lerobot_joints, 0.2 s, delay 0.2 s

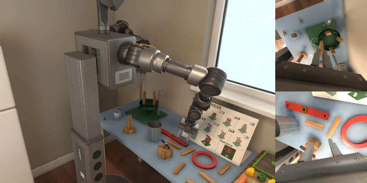R joints 69 72 -122 109 -33 -6 -90, 310 -421 893, 0 29 -96, 45 -86 -26, 49. L joints 101 15 -120 104 -62 3 56, 492 133 1066, 0 0 -100, 85 -53 0, 11. Torso joints 920. Base. Camera -642 -1034 1667, 62 67 -40, 74 -68 1
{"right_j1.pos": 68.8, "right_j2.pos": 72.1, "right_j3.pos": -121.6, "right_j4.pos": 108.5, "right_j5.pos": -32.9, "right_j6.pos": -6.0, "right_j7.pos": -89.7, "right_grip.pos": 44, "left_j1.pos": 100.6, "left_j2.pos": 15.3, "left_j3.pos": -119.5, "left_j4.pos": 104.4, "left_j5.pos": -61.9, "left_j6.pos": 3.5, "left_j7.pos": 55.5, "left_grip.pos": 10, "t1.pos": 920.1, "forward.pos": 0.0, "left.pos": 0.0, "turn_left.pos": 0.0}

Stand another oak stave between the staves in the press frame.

{"right_j1.pos": 55.7, "right_j2.pos": 74.8, "right_j3.pos": -124.8, "right_j4.pos": 109.2, "right_j5.pos": -22.7, "right_j6.pos": -23.1, "right_j7.pos": -81.3, "right_grip.pos": 44, "left_j1.pos": 100.7, "left_j2.pos": 15.4, "left_j3.pos": -119.5, "left_j4.pos": 104.4, "left_j5.pos": -61.8, "left_j6.pos": 3.5, "left_j7.pos": 55.4, "left_grip.pos": 0, "t1.pos": 920.1, "forward.pos": 0.0, "left.pos": 0.0, "turn_left.pos": 0.0}
